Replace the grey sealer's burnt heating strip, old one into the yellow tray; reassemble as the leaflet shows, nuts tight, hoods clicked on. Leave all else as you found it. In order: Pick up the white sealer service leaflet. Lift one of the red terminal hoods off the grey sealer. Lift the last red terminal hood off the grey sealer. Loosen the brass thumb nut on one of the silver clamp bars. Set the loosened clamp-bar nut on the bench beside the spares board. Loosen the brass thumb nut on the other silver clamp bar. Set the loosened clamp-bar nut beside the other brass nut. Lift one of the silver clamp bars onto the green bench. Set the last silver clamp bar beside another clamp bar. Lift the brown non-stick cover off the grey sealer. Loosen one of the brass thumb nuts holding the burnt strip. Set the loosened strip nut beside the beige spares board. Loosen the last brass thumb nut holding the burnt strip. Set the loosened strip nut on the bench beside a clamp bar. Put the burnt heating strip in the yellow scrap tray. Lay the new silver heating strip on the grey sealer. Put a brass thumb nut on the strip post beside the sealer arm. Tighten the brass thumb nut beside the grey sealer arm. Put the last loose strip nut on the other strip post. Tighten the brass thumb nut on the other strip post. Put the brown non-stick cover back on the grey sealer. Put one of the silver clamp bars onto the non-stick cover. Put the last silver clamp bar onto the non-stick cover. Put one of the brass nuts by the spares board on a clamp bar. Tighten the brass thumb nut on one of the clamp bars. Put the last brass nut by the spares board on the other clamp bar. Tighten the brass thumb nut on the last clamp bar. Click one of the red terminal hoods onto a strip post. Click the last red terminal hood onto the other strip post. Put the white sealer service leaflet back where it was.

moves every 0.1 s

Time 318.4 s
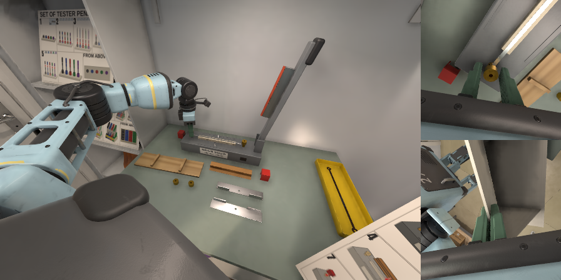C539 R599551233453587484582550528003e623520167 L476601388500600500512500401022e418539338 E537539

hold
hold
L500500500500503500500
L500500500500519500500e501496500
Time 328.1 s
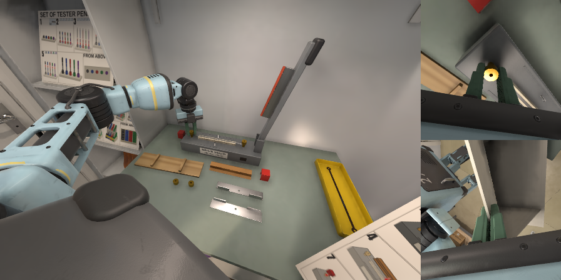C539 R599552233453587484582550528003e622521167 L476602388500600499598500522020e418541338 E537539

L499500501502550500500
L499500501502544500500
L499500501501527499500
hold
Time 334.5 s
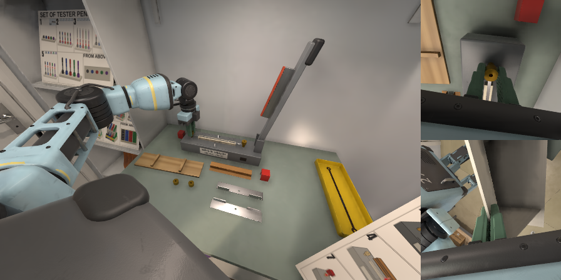C539 R599552233453587484582550528003e623521167 L476602388500600499549501587019e418541338 E537539

L498500500502554501500
L499500500502555500500
L499500500502555500500e499500500
L499500500502556500500
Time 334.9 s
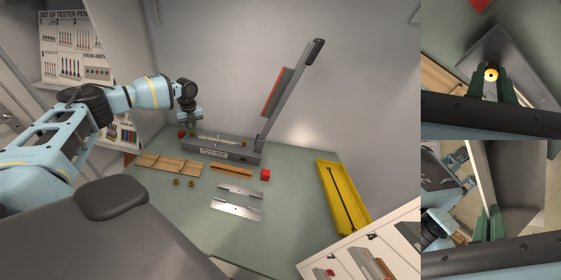C539 R599552233453587484582550528003e623521167 L476602388500600499597500523019e419541338 E537539

L499500500502554500500
L499500500502549500500
L499500500501535500500e498498499
L499500500500517499500
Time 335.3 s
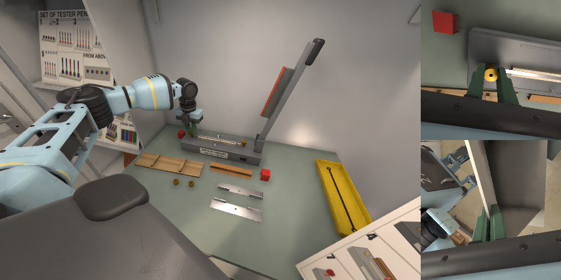C539 R599552233453587484582550528003e623521167 L476602388500600500593500462019e418541338 E537539

hold
hold
L499500500500500500510
hold
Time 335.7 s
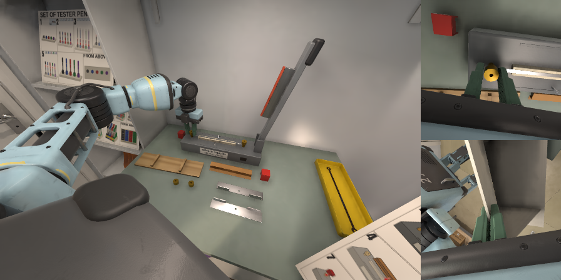C539 R599552233453587484582550528003e623521167 L476602388499600500592501461029e418541338 E537539

hold
hold
L501500500500497499500
L500500500500481499500
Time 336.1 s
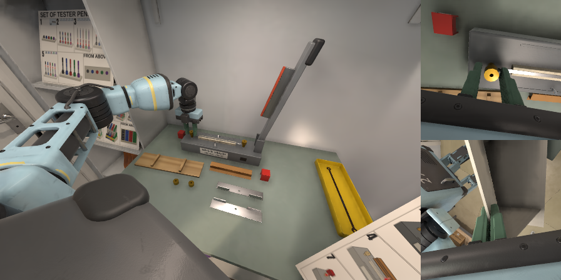C539 R599552233453587484582550528003e623521167 L476602388500600500594500466029e418541338 E537539

L500500500499463500500
L500500500499452500500
L500500500499448500500e499497499
L500500500499446500500
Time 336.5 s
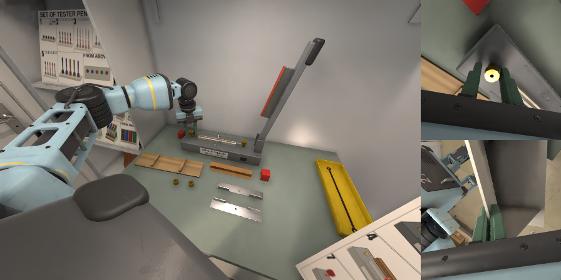C539 R599552233453587484582550528003e623520167 L476602388500600500593500537029e418541338 E537539

L500499500499445500500
L500500500500445500500
L500500500500445499500e499498500
L500500500499444499500
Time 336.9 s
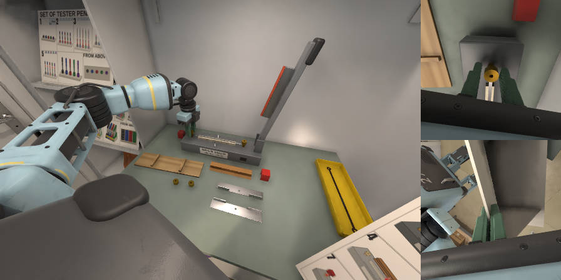C539 R599551233453587484582550528003e623521167 L476601388500600501536499593029e418541338 E537539

L500499500499444499500
L500500500499445500500e501498500
L500500500499446500500
L500500500499445499500
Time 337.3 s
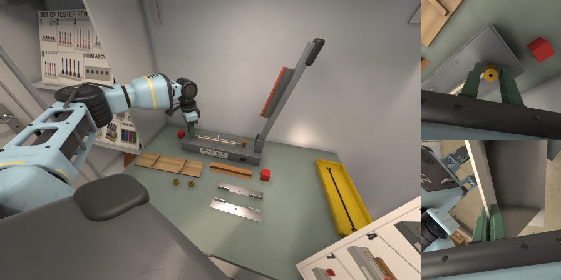C539 R599552233453587484582550528003e623521167 L476602388500600501456499590029e418540338 E537539

L499501500499445499500e501498501
L500500500499445500500
L500499500499445500500
L500500500499445499500
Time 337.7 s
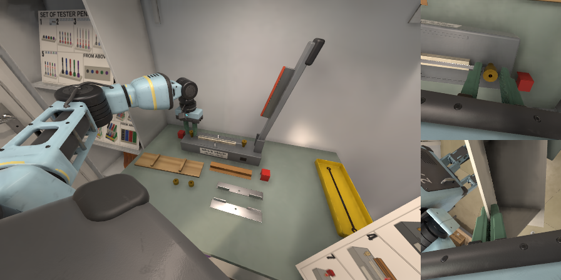C539 R599552233453587484582550528003e623521167 L476602388500600500404500528029e418540338 E537539

L500500500499445499500e500498500
L500500500499445499500
L500499500499444500500
L499500500499445500500e499498499
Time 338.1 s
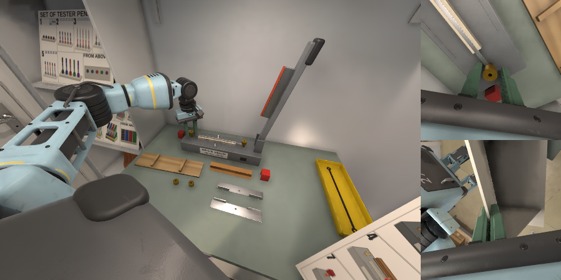C539 R599552233453587484582550528003e623521167 L476601388500600500415500448029e418540338 E537539

L500500500499445499500
L500500500499445499500
L500500500499445500500e501498500
L500500500499449500500
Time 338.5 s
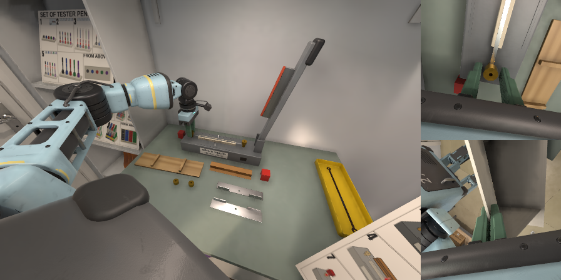C539 R599552233453587484582550528003e623521167 L476602388500600500480500402029e418539338 E537539

L500500500500456500500
L499501500500474500500
L500500500500491500500
hold
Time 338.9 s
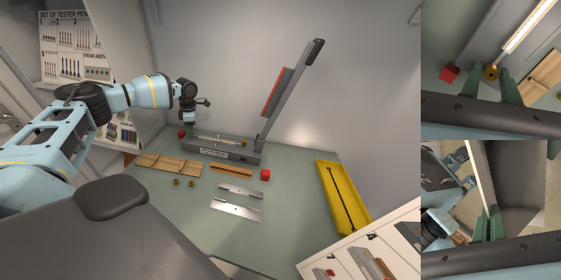C539 R599552233453587484582550528003e623521167 L476602388500600500512500401029e418539338 E537539

L500500500500500500471
hold
hold
hold
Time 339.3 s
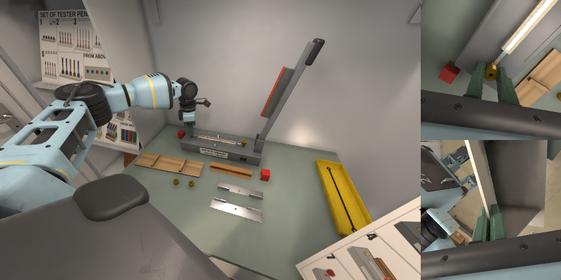C539 R599552233453587484582550528003e623521167 L476602388500600500512500401020e418539338 E537539

L500500500500503500500
L500500500500519500500
L500500500500536500500e499498499
L500500500501548500500
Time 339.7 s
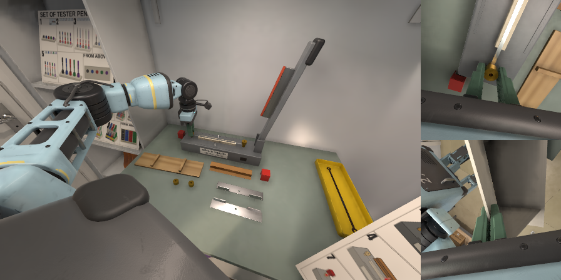C539 R599552233453587484582550528003e623520167 L476601388500600500476500403020e418539338 E537539

L500500500501553500500
L500500500501555500500e500500500
L500500500502555500500
L500500499502555500500
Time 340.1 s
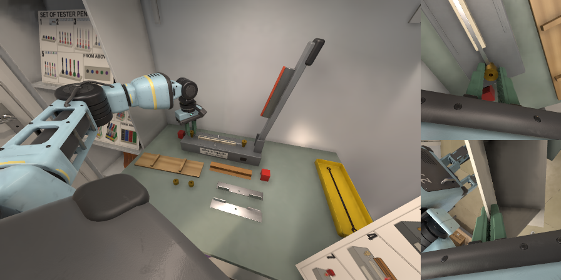C539 R599552233453587484582550528003e623521167 L476602388500600500413500451020e419539338 E537539

L499500499501556500500
L499500499501556500500e499499500
L499500499501555500500
L499500499501555500500
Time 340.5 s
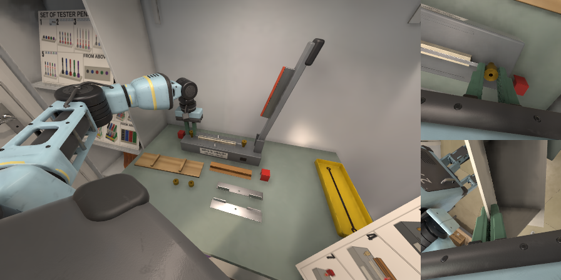C539 R599552233453587484582550528003e623521167 L476602388500600501405500532020e418540338 E537539

L499500499500555501500
L499500499501555501500e500499500
L499500499501556501500
L499500499501555501500
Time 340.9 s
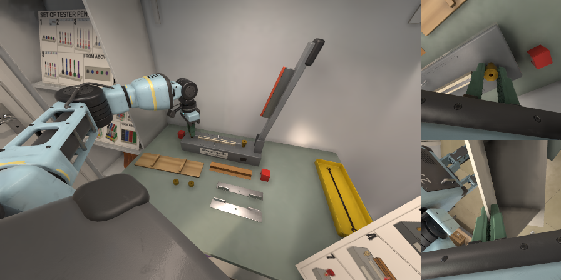C539 R599552233453587484582550528003e623521167 L477602388500600500460500591020e418540338 E537539

L498500499501555501500e499500500
L498500500501555500500
L498500500501555501500
L498500500502555501500e498499499
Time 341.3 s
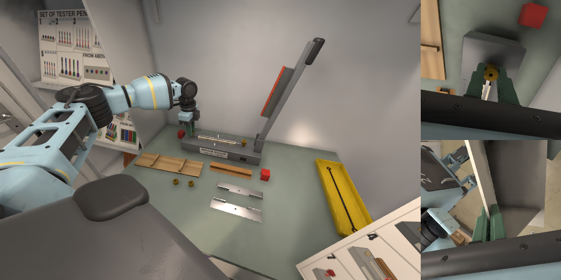C539 R599551233453587484582550528003e622521167 L476601388500600500540500592020e418541338 E537539

L499500500502555500500
L499500500501555500500
L499500500501555500500e500500500
L499500500502556500500
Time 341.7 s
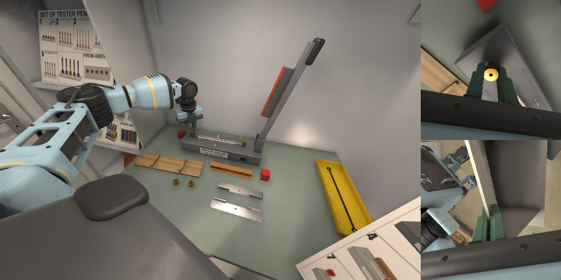C539 R599552233453587484582550528003e623521167 L476602388500600499594501533020e419541338 E537539

L499500500502555500500
L499500500502552500500
L499500500501545500500e498498499
L499500500500527500500
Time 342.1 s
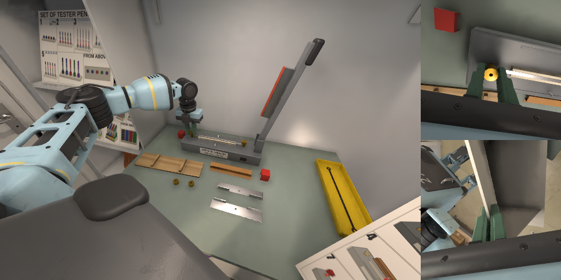C539 R599552233453587484582550528003e623521167 L476602388500600500593500464020e418541338 E537539

hold
L499500500500502499500
hold
hold
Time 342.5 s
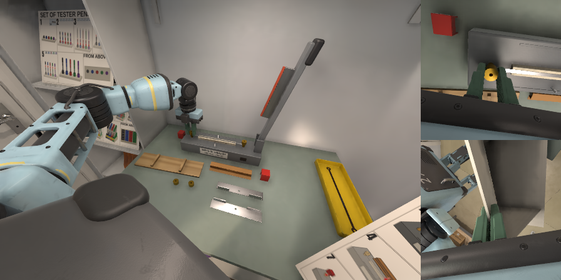C539 R599552233453587484582550528003e623521167 L476602388500600500592500461019e418541338 E537539

L499500500500500500510
hold
hold
hold
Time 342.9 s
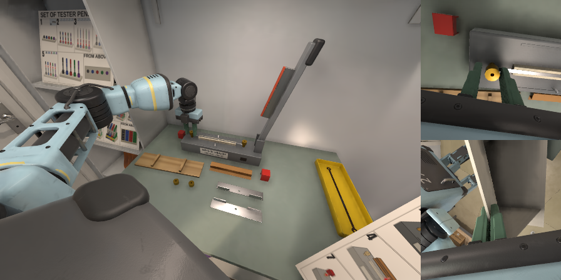C539 R599552233453587484582550528003e623521167 L476602388500600500592500461029e418541338 E537539

L501498500
L501492500
L501485498500499500500
L506483490500492500500
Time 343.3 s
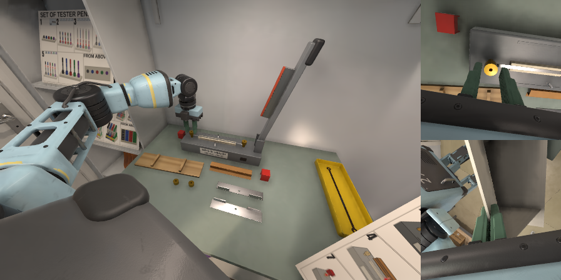C539 R599552233453587484582550528003e623521167 L477598387500600500593500463029e418540338 E537539

L512486480499483500500
L522493469499473500500
L530501462499466500500e504498501
L535507460499463500500e511497503
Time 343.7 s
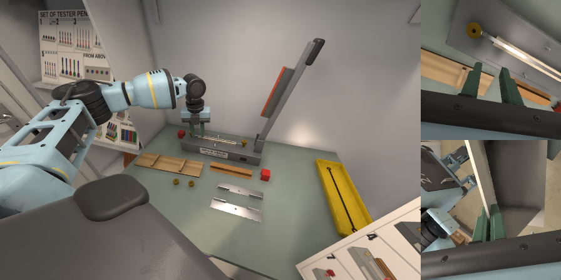C539 R599552233453587484582550528003e623520167 L487595373500600500600500505029e418538338 E537539

L537510462499462500509e518500505
L539513464499462500500e524501506
L540517466499462499500e527502506
L541516469499462499500
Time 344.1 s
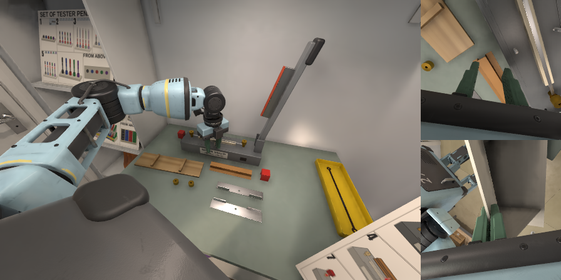C539 R599552233453587484582550528003e623521167 L504601358500600500581500558038e428538340 E537539

L543516470499462500500
L542515475499462500500
L540515480499464499500
L532510487499472499500e531503500
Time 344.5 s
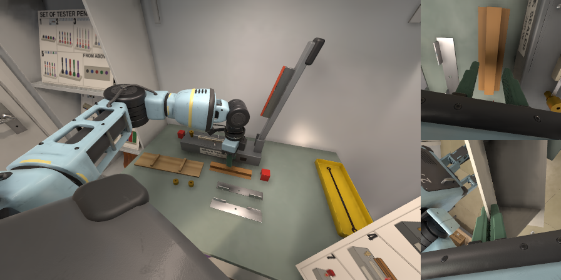C539 R599551233453587484582550528003e622520167 L522608348500600500541500591038e444541342 E537539

L523506493500482500500e523501499
L512502497500491500500e513500499
L503501499
hold
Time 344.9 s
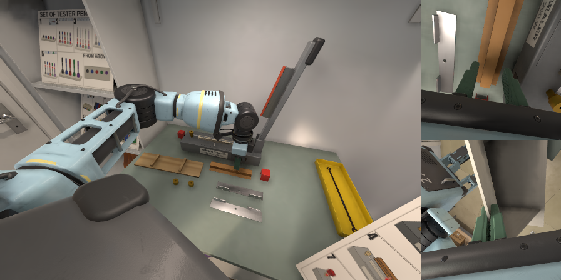C539 R599551233453587484582550528003e623520167 L526609347500600500529500596038e450541341 E537539

hold
L499507501
L499515501
L499519501
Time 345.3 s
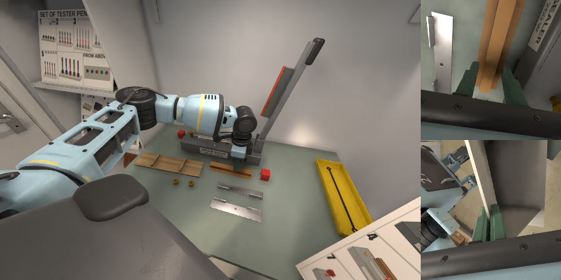C539 R599551233453587484582550528003e623521167 L526613347500600500529500596038e450543342 E537539

L500519501
L500515500
L500511499
L500506500
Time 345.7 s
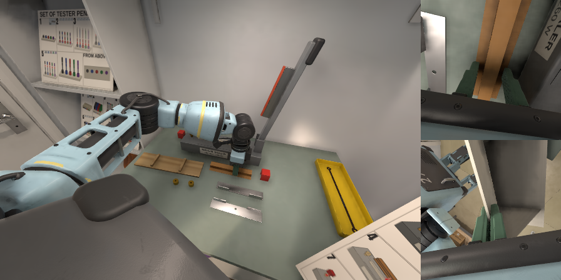C539 R599551233453587484582550528003e623521167 L526619347500600500529500596038e451546341 E537539

hold
hold
L500500500500500500462
hold
hold
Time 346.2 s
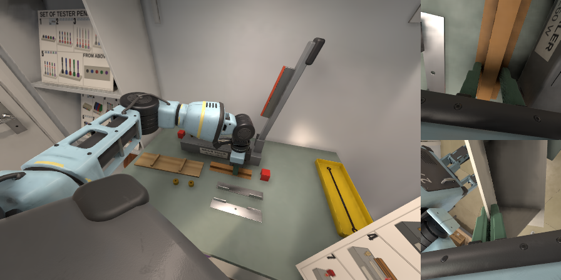C539 R599551233453587484582550528003e623521167 L526619348500600500530500596024e451547341 E537539

hold
hold
hold
L500488500
L499474501e497485500
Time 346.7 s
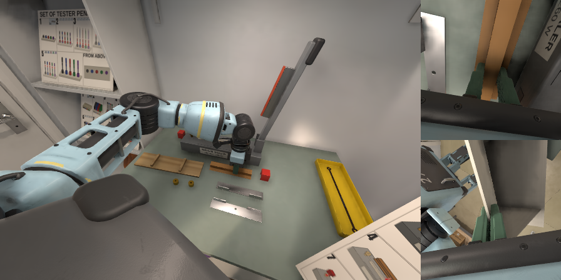C539 R599551233453587484582550528003e623520167 L526618348500600500530500596021e451546341 E537539

L498460504e495478500
L496453507e494478500
L492450515e491479499
L488452524e489479498
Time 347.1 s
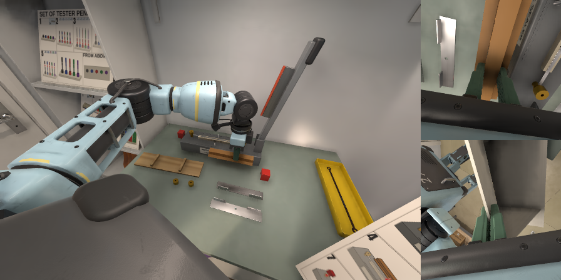C539 R599551233453587484582550528003e623521167 L524598351500600500529500596021e448537341 E537539

L484464534
L480479542
L479492546
L480504543
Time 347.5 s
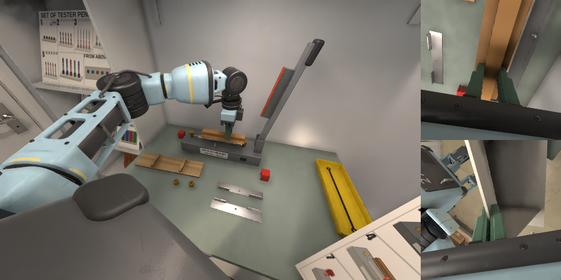C539 R599552233453587484582550528003e623521167 L516588369500600499529501596021e444534341 E537539

L486512532501499500500
L491513520
L496509509501500500500
hold
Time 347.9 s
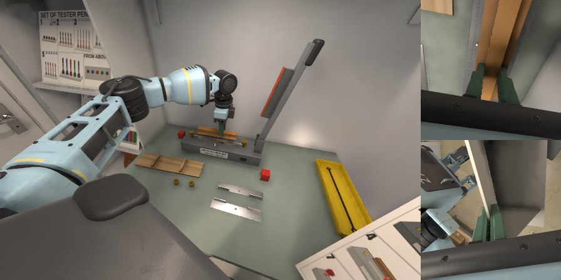C539 R599552233453587484582550528003e623521167 L512593378500600500529500596021e444537342 E537539

L500500501
hold
L500501500
L500509499
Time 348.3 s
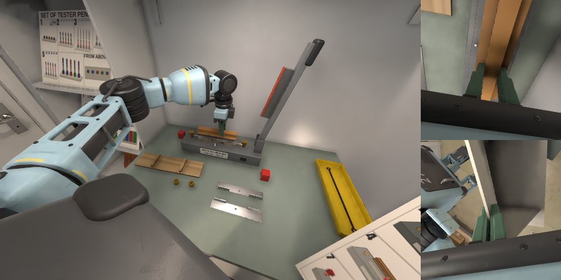C539 R599552233453587484582550528003e623521167 L512593378500600500529500596021e444537342 E537539

L500518499e498504500
L500519500
L500515500
L500512500
